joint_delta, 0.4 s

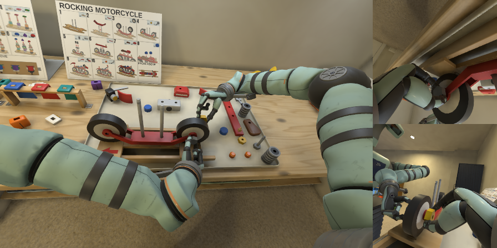R joints 107 71 -124 67 -18 115 54, 518 -267 113, -54 59 -60, 29 80 52, 12, tips 12 22 105, 13 56 105, 6 38 53. L joints 113 14 -95 112 37 -79 -11, 453 -205 92, 91 -40 5, 21 58 79, 10, tips 14 -23 104, 14 -54 105, 5 -38 53. Torso joints 115. Base. Head -25 31. Camera 238 -39 452, 58 -36 -73, -39 -91 13

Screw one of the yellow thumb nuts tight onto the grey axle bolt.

R540467502516479370692488t501514496i502486496m500500500 L506499494498498505507490t503487496i501513496m500500500 E501500
